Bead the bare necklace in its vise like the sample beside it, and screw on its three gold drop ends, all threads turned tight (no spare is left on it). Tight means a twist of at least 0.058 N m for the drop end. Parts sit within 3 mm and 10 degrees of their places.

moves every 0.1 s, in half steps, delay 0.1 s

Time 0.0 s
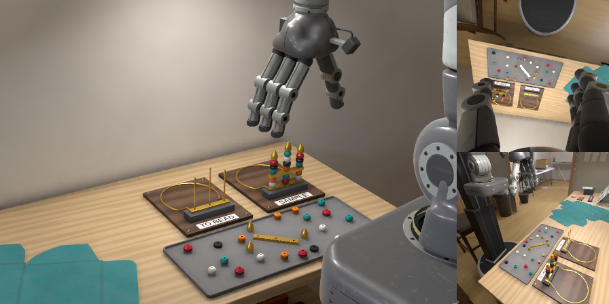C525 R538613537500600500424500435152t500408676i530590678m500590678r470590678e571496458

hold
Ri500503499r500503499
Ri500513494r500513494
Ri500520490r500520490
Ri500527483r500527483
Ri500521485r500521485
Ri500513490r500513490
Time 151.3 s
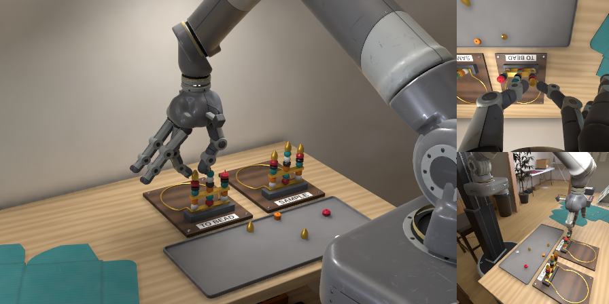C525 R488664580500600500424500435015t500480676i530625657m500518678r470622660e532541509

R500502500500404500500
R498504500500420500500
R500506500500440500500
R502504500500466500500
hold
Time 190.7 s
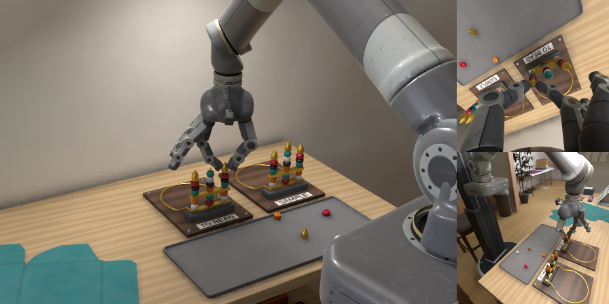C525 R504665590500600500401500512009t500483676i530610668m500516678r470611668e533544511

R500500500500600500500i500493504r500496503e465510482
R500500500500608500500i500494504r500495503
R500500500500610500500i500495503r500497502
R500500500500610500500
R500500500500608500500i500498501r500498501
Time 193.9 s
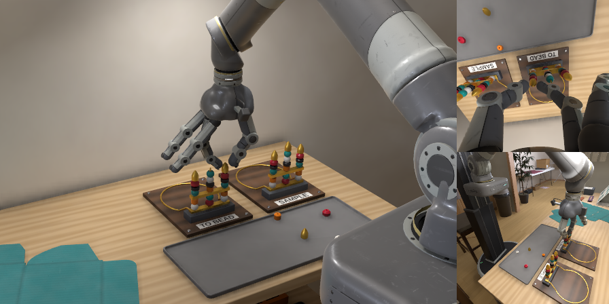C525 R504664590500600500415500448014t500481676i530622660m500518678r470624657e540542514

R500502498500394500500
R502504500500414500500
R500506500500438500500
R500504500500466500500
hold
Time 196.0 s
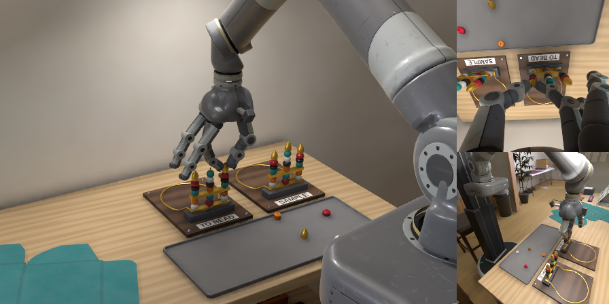C525 R504665590500600500403500476007t500484676i530608670m500514678r470604672e536543513

R500500502500610500500e463508480
R500500502500610500500
R500500502500612500500
R500500502500612500500
R502500500500610498500
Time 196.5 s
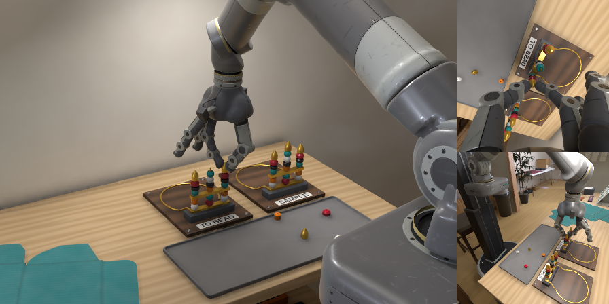C525 R504665590499600500434500575007t500484676i530606671m500514678r470600673e527546508

R502500500500610498500
R502500500500612500500
R502500500500610500500e465520480
R502500500500610500500
R500500500500610498500
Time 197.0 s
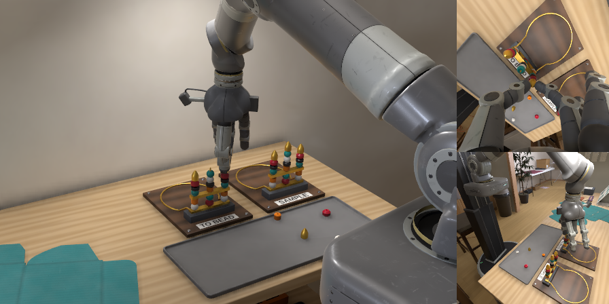C525 R504664590500600500535500594007t500484676i530606671m500513678r470600673e517551503

R502500500500610498500
R502502500500612500500
R500500500502612500500
R500500500500610500500e467536480
R500502500500610500500
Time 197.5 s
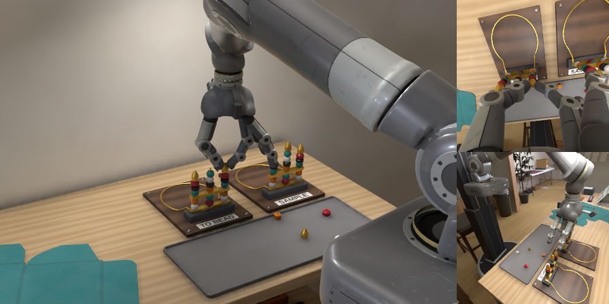C525 R504664590500600500599500514006t500484676i530606671m500513678r470600673e509559498

R500502500500608500500
R500502498500606500500
R500502500500606500500
R500502500500598500500
R500502500500578500500
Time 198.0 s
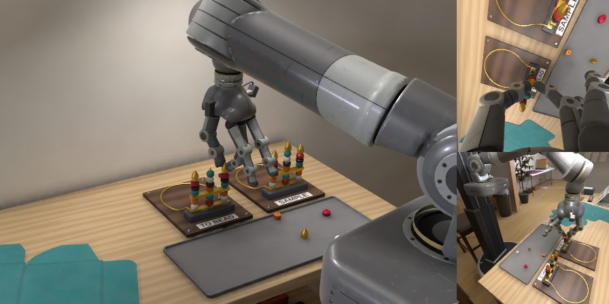C525 R504664590500600500564500423006t500484676i530606671m500513678r470600673e503568495

R500502500500554500500
R500502500500526500500
hold
hold
R500498500m500494498
R500496500500494500500t500502499m500498499
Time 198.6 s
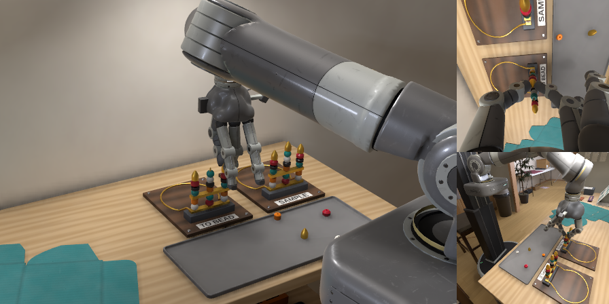C525 R504664590500600500542500409006t500484676i530606671m500513678r470600673e502570494

R500498500500474500500t500499500m500501500
R502498500500450500500t500498500m500502500
R502498500500422500500t500497500m500503500e512476507
R500498500500402500500t500497500
R500498500500396500500t500498500i500502499m500503500r500503498
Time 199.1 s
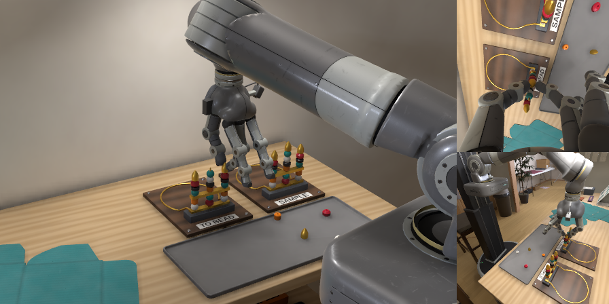C525 R504664590500600500579500439011t500482676i530606671m500516678r470600673e505564496

R500496502500394500500i500510493r500512493
R500498500500392500500i500511492m500501500r500518489
R500500500500390500500i500509493r500514491e523472513
R500500500500390500500i500510492r500510493
R500500500500390500500r500508494
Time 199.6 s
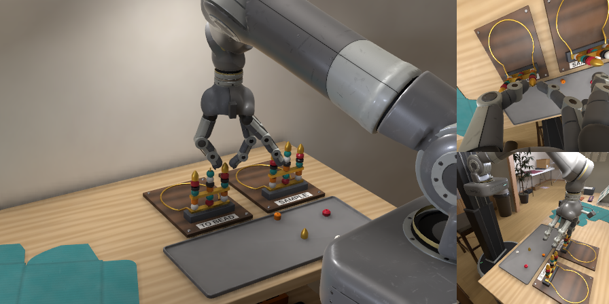C525 R504664590500600500592500539014t500480676i530617663m500518678r470617663e512555500

R500498500500390500500i500505495r500506495
R500500500500390500500
R500500500500388500500i500502498
R500500500500388500500i500505496r500501499e529482516
R500498500500390500500
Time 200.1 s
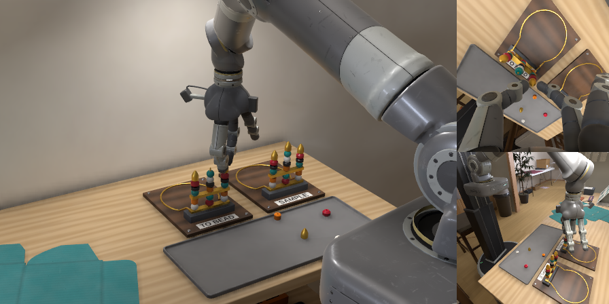C525 R504664590500600500509500600014t500480676i530621661m500518678r470624657e521548504

R500498500500390500500i500503497
R500500500500390500500
R500500500500390500500
R500500498500388500500
R500500498500390500500e529492516
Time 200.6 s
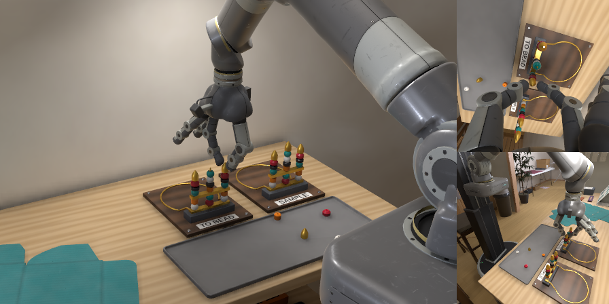C525 R504664590500600500416500555014t500480676i530625657m500518678r470624657e530543509

R500500500500390500500
R500500500500390500500
R500498500500390500500
R500500500500388500500
R500500500500388498500
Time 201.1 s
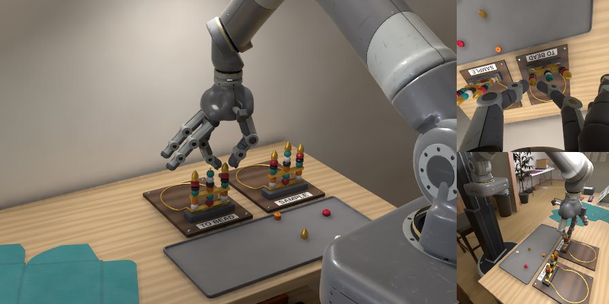C525 R504664590500600500412500452015t500480676i530625657m500518678r470624657e540542514

R502502500500392498500e523502515
R500504498500408500500
R500506498498430500500
R500504500498462500500
R500502500500488500500
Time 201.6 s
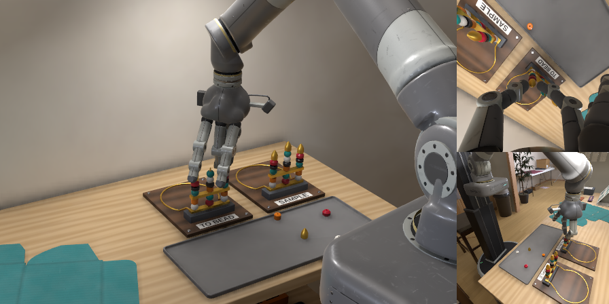C525 R504665590500600500479500402015t500480676i530625657m500518678r470624657e545543517

R500500500
hold
Rt500502500m500497500
Rt500505500m500494500
hold
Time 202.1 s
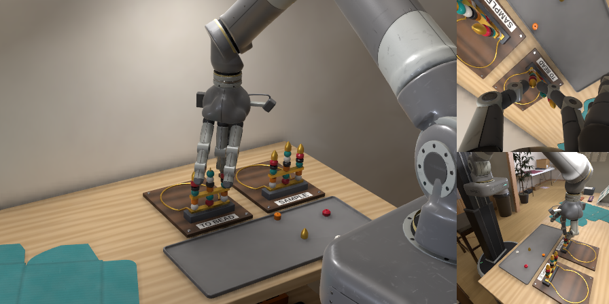C525 R504665590500600500481500402012t500481676i530625657m500517678r470624657e545543517

Rt500505500m500499499
Rt500502499i500499501m500495498r500500501
Rt500504498i500493506m500491496r500495505
R500500498500502500500r500493506
R500500500500520500500t500505498i500492506m500491497r500491508
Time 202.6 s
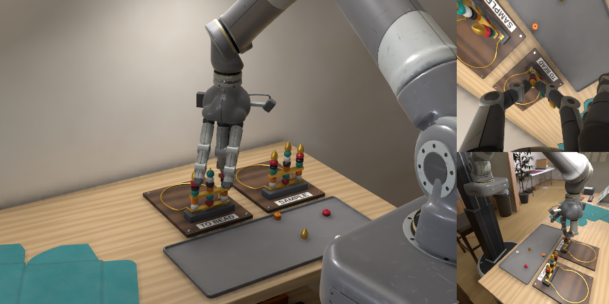C525 R504665590500600500480500402007t500483676i530620661m500514678r470621661e545543517

R500500500500546500500i500492506r500492506
R500500500500574500500i500492506r500492506
R500500500500598500500i500492505r500494504
R500500500500608500500i500492505r500495504
R500500500500610500500i500492505r500496503e463502480
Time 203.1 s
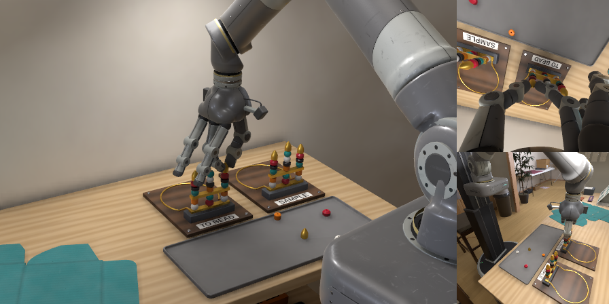C525 R504665590500600500418500442007t500483676i530608669m500514678r470610669e539543514

R500500500500612500500i500493504r500497502
R500500500500612500500r500501499
R502500502500612500500
R502500502500612500500i500498501r500500499
R500500500500610498500r500497502
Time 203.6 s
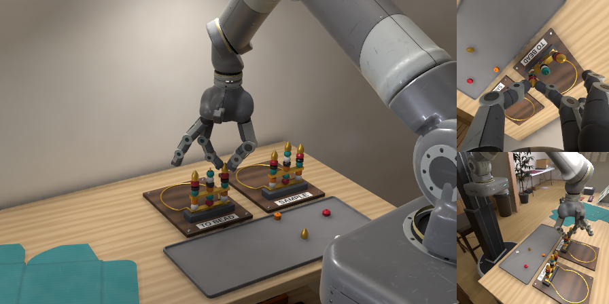C525 R504665590499600500411500546007t500483676i530601673m500514678r470609669e530544510

R502500500500610498500r500495503
R502500500500610500500e463514480
R502500500500612500500
R502500500500612500500
R502500500500610500500r500498501
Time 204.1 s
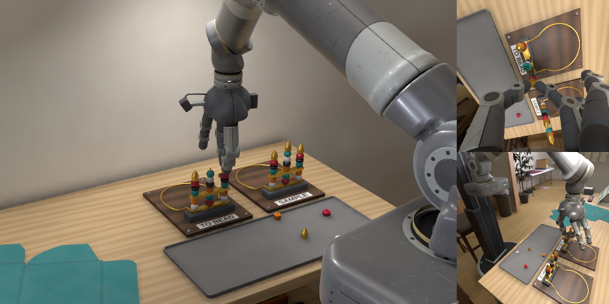C525 R504665590500600500499500600007t500484676i530600674m500514678r470604672e520549505

R502500500500610500500
R502500500500610498500
R500500500500610498500
R500500500500612500500r500498501e465534480
R500500498500612500500
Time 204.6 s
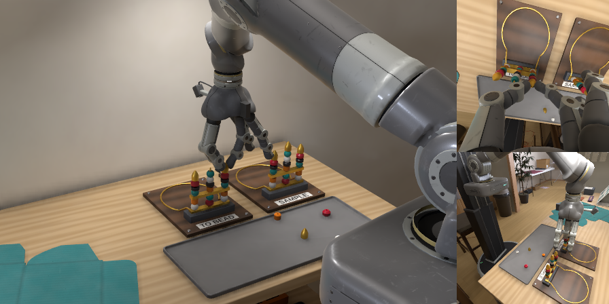C525 R504665590500600500588500548007t500483676i530600674m500513678r470602673e512556500

R500500498500610500500
R500500500500608500500
R500500500500606500500
R500500500500606498500
R500500500500606498500
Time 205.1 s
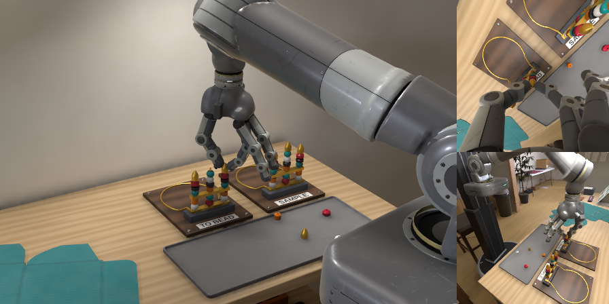C525 R504665590500600500585500448007t500483676i530600674m500513678r470601674e505565496

R500500500500594500500
R500500500502572500500e483530489
R500500500500544500500
R500500500500518500500
hold
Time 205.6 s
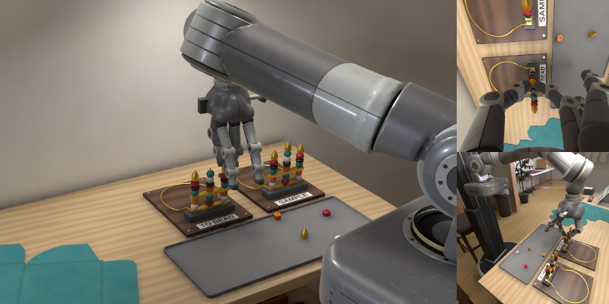C525 R504665590500600500542500409006t500484676i530600674m500513678r470601674e501571494

hold
R500498500t500503499m500495498r500499500
R500496500500496500500t500501500m500499500r500499500
R500496500500474500500t500499500m500501500r500501500
R502498500500448500500t500498500m500502500r500501500
R502500500500422500500t500496500m500504500
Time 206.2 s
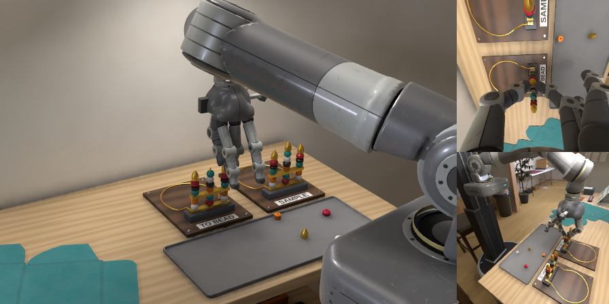C525 R504664590500600500555500416008t500483676i530600674m500514679r470601673e502568495

R500498500500404500500t500497500m500503500
R500498500500396500500i500502499m500503500r500501499
R500498500500394500500i500513492m500501500r500512492e521468513
R500500500500392500500i500516490r500516490
R500500500500390500500i500516489r500516489
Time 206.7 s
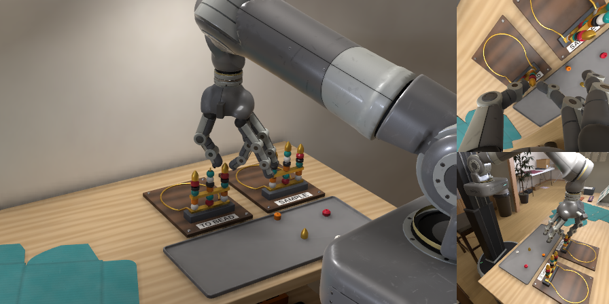C525 R504664590500600500600500496015t500480676i530607670m500518679r470608670e508559498

R500498500500390500500i500512491r500512491
R500498500500388500500i500509493
R500500500500388500500r500505496e529476516
R500500500498390500500
R500500500498390500500i500501499
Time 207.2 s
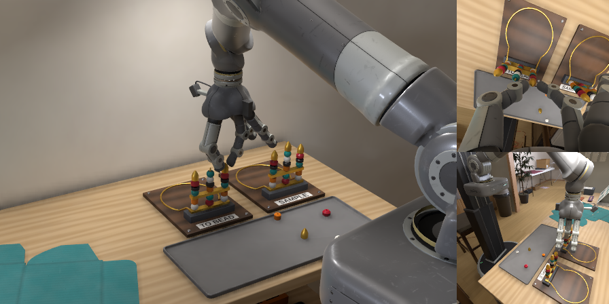C525 R504664590500600500550500587015t500480676i530624658m500518679r470624658e517551503

R500498502500390500500
R500498500500390500500
R500498498500388500500e529482514
R500500500500388500500
R500500500500390500500
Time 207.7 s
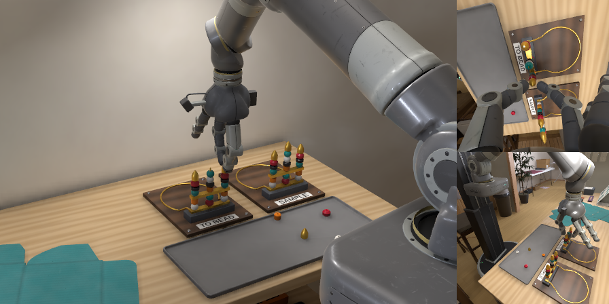C525 R504664590500600500447500585015t500480676i530625657m500518679r470623658e526545507

R500500500500390500500
R500500500500390500500
R500500498500390500500
R500500498500390500500e529494516
R502500500498390500500
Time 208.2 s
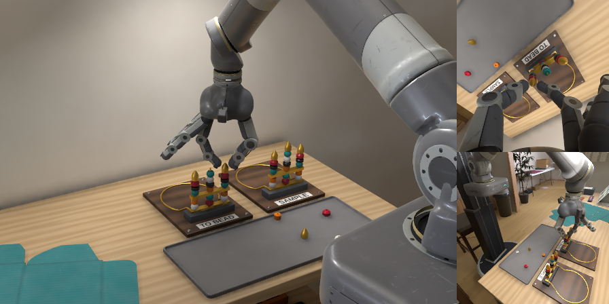C525 R504664590500600500400500493015t500480676i530625657m500518679r470623658e536542512

R500500500498390500500
R500500500500390500500
R500502500500390500500
R500504498500408500500e521502511
R502506500500432500500
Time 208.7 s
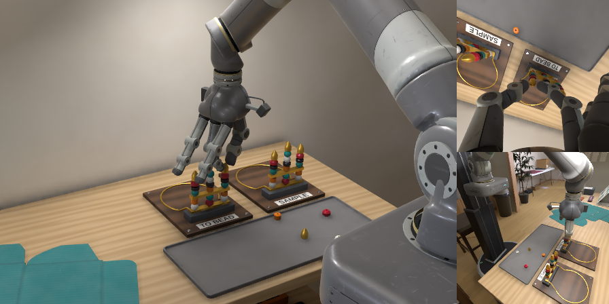C525 R504664590500600500457500410015t500480676i530625657m500518679r470623658e544542516

R500502500500460500500
R500500500
hold
hold
Rt500503500m500496500
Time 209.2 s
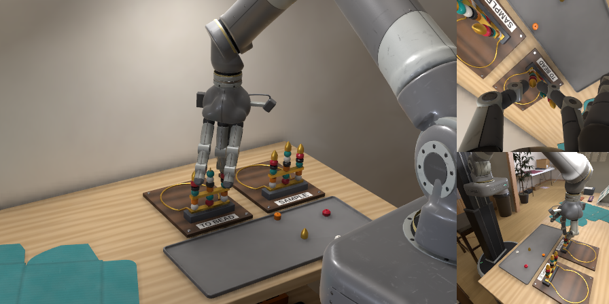C525 R504665590500600500481500402015t500480676i530625657m500518679r470623658e545543517

Rt500505500m500494500
Rt500505500m500494499
Rt500505500m500498499
Rt500502499i500499501m500494498
Rt500504497i500493506m500490496r500497503
Rr500493506
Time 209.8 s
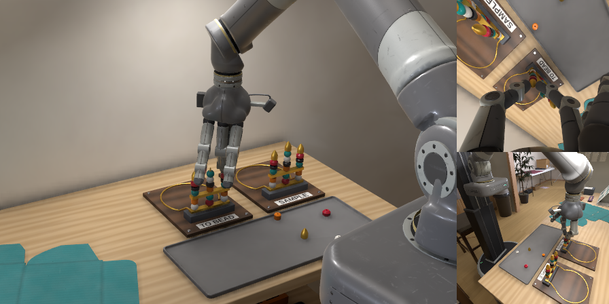C525 R504665590500600500480500402008t500483676i530623659m500514679r470623659e545543517

R500500500500520500500t500506498i500492506r500491507
R500500500500546500500i500492506r500492506
R500500500500574500500i500492506r500495504
R500500500500598500500i500492505r500494504
R500500500500608500500t500505498i500492505
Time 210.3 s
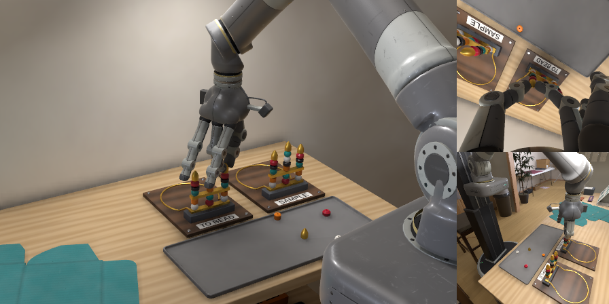C525 R504665590500600500432500426007t500484676i530610668m500514678r470612667e541543515

R500500500500612500500i500493504r500497502e463502482
R500500500500612500500i500493504r500497502
R500500502500612500500
R500500502500610500500
R500500500500610500500
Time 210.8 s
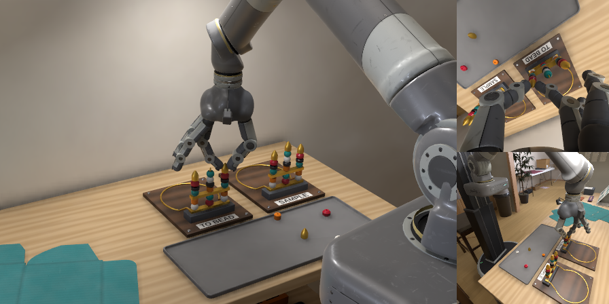C525 R504665590500600500403500525007t500484676i530601673m500514678r470607671e532544511

R502500500500610498500
R502500500500612498500
R502500502500612500500e463516480
R502500500500610500500
R502500500500610500500
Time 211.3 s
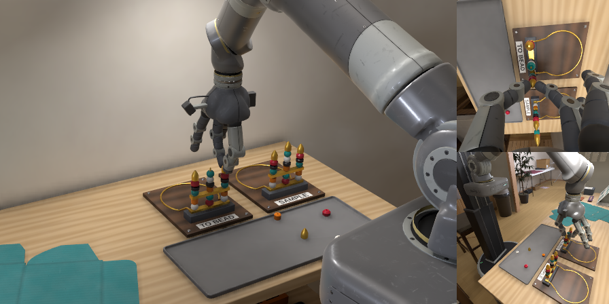C525 R504665590500600500477500597007t500484676i530601673m500514678r470606671e522548506

R502500500500610500500
R502500500500610500500
R502500500500612498500
R502500500500612498500e465530480
R500500498500610500500
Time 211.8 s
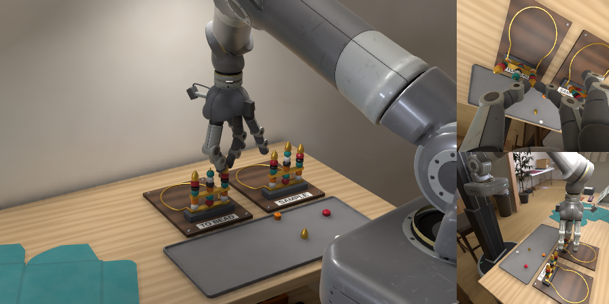C525 R504665590500600500575500566007t500483676i530601673m500513678r470606671e513554501

R500500498500610500500
R500500500500610500500
R500500500500610500500
R500500500500608500500e473538486
R500502498500606500500
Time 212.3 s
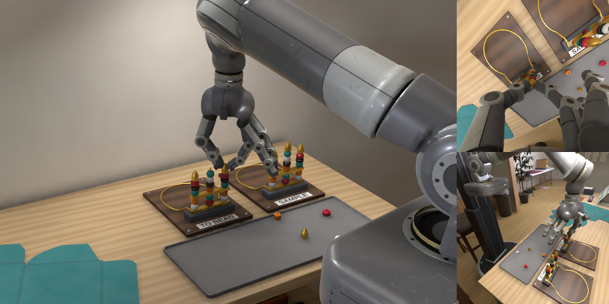C525 R504665590500600500594500466006t500484676i530601673m500513678r470606671e506563497

R500502498500604498500
R500502500500592498500
R500502500500572500500
R500500500500546500500
R500502500500518500500
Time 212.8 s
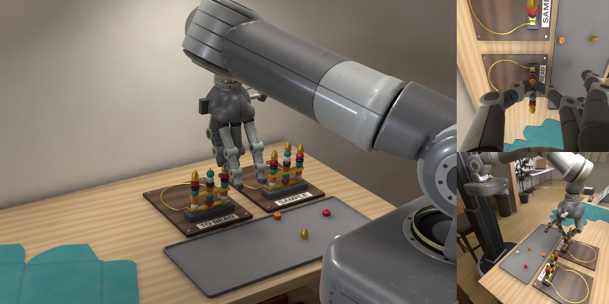C525 R504665590500600500544500410005t500484676i530601673m500513678r470606671e502570494

hold
hold
R500500500t500504499m500495499
R500496500500492500500t500501500m500499500
R500496500500454500500t500499500m500501500
R502496500500414500500t500498500m500502500e512472507
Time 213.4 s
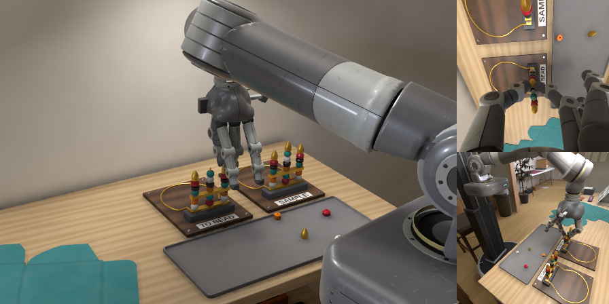C525 R504664590500600500549500413007t500483676i530601673m500513678r470606671e502568495

R502496500500398500500t500496499m500503499
R500498500500396500500t500495500i500502499m500505500r500501499
R500494502500396500500t500495500i500512493m500507500r500509493
R500490500500396500500t500496500i500516490r500513491
R500492500500396500500i500516489r500514490
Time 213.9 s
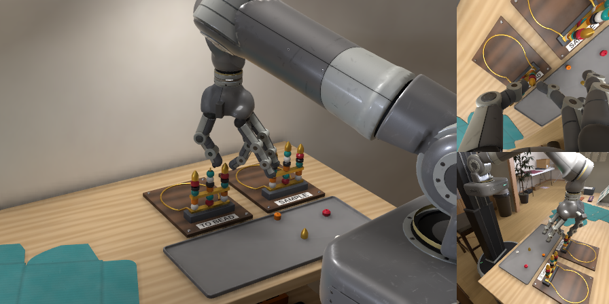C525 R504663590500600500600500493018t500478676i530608670m500520678r470611668e508558498

R500496500500394500500i500512491r500509492e523474513
R500498502500396500500i500508493r500505496
R500500500500396500500r500504496
R500504500500396500500i500502498
R500510500498396500500i500505496r500505496
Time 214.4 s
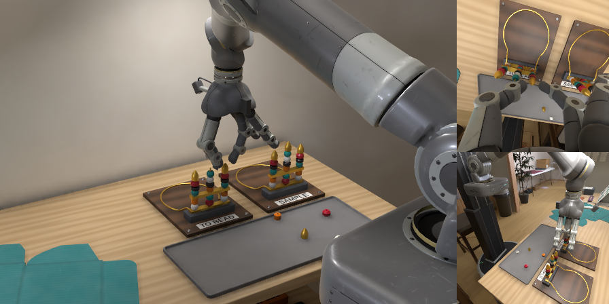C525 R504663590500600500558500581022t500476676i530620661m500522678r470621660e516551502

R500508500498396500500r500503497
R500502500500396500500i500503497r500503497
R500498498500396500500
R500498498500396500500e527486512
R500500500500396500500
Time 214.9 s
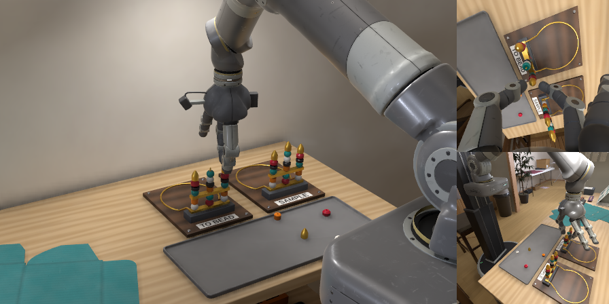C525 R504664590500600500461500592022t500476676i530625657m500522678r470624657e525546506

R500500500500396500500
R500506500500396500500
R500514500500404500500
R500518500500442500500
R500518500500480500500
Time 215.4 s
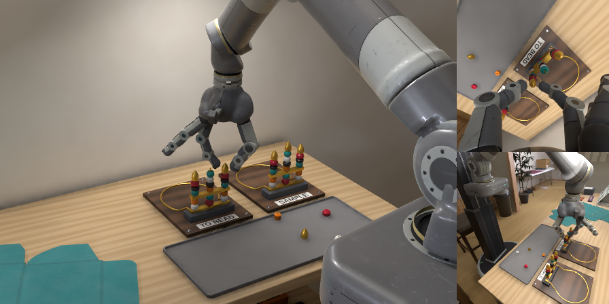C525 R504666590500600500403500523022t500476676i530625657m500522678r470625657e532544511

hold
hold
R500500500
hold
Rt500504500m500496500
Rm500495500
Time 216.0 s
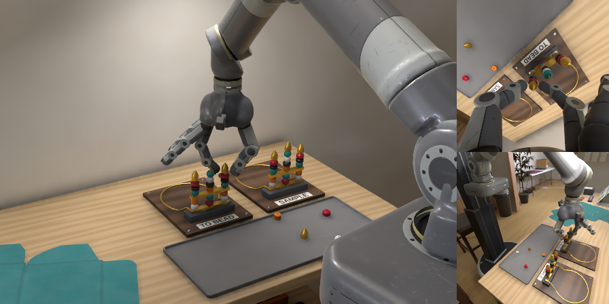C525 R504668590500600500402500519022t500477676i530625657m500522678r470625657e532545511

Rt500504500m500495500
Rt500504500m500495500
Rt500504500m500495500
Rt500502499i500499501m500495498r500499501
Rt500507497i500494505m500487494r500494505
Rt500512494i500493506m500480490r500493506
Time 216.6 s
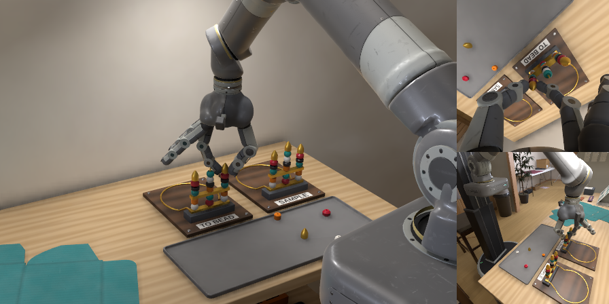C525 R504668590500600500402500519011t500481676i530623658m500516678r470623658e532545511

R500500500500504500500t500513494i500492506m500479490r500492506
R500498500500526500500t500513495i500492506m500479491r500492506
R500498500500550500500i500492506r500492506
R500498500500572500500i500492505r500492505e471508486
R500498500500588500500t500513495i500492505r500492505
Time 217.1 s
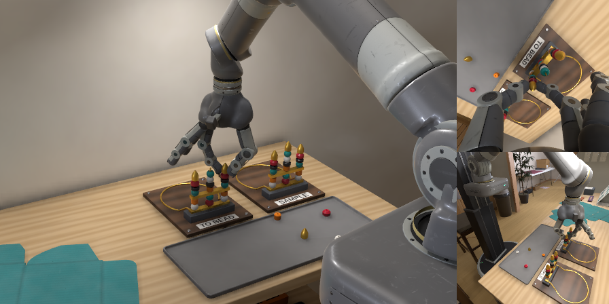C525 R504668590500600500415500553010t500482675i530611668m500515678r470610668e528547510

R500498500500594500500i500492505r500492505
R500498500500594500500i500492505r500492505
R500498500500594500500i500492504r500492504
R500498500500592500500i500493503r500494503
R500498500500580500500i500495502r500495502
